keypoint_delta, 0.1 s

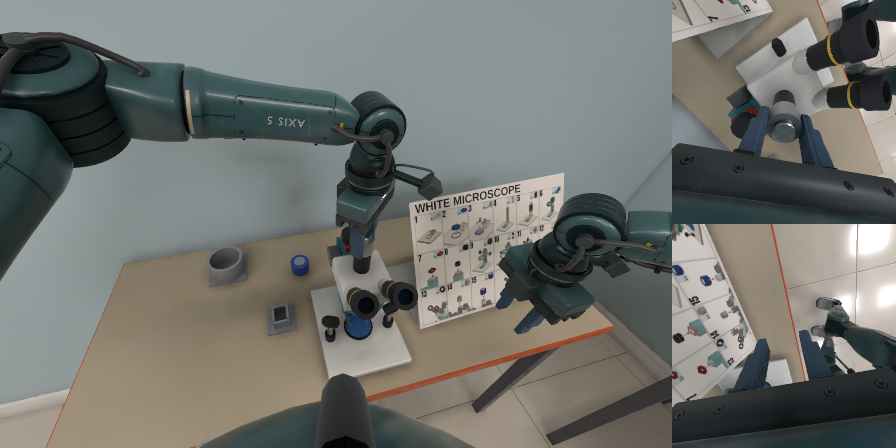R 305 430 251, -1 100 0, 24 0 -97, 37. L 47 339 334, 0 100 1, -50 1 -86, 35. Base. Camera 614, 0 66 75, 100 0 0

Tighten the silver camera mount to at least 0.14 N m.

R500500500 L500501500487500522517500477
